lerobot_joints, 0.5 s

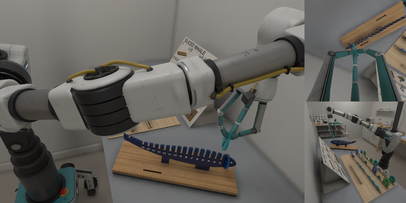R joints 127 42 -112 40 -73 108 83, 676 -422 1047, -6 4 -100, -5 100 5, 1, tips 0 -5 199, 8 6 200, -5 2 199. Torso joints 225. Base. Camera 322 -708 1429, 29 76 -59, 95 -32 5
{"j1.pos": 127.4, "j2.pos": 42.0, "j3.pos": -111.9, "j4.pos": 39.6, "j5.pos": -73.0, "j6.pos": 107.6, "j7.pos": 83.3, "grip.pos": 0, "thumb_x.pos": 0.0, "thumb_y.pos": -4.8, "thumb_z.pos": 199.4, "index_x.pos": 8.2, "index_y.pos": 6.0, "index_z.pos": 199.6, "middle_x.pos": -4.9, "middle_y.pos": 2.2, "middle_z.pos": 198.8, "t1.pos": 224.8, "forward.pos": 0.0, "left.pos": 0.0, "turn_left.pos": 0.0}

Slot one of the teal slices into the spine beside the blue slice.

{"j1.pos": 126.9, "j2.pos": 42.5, "j3.pos": -112.0, "j4.pos": 40.2, "j5.pos": -73.4, "j6.pos": 106.6, "j7.pos": 83.2, "grip.pos": 4, "thumb_x.pos": 0.0, "thumb_y.pos": 6.3, "thumb_z.pos": 195.5, "index_x.pos": -10.5, "index_y.pos": -5.3, "index_z.pos": 191.6, "middle_x.pos": 10.9, "middle_y.pos": -5.7, "middle_z.pos": 191.8, "t1.pos": 224.9, "forward.pos": 0.0, "left.pos": 0.0, "turn_left.pos": 0.0}
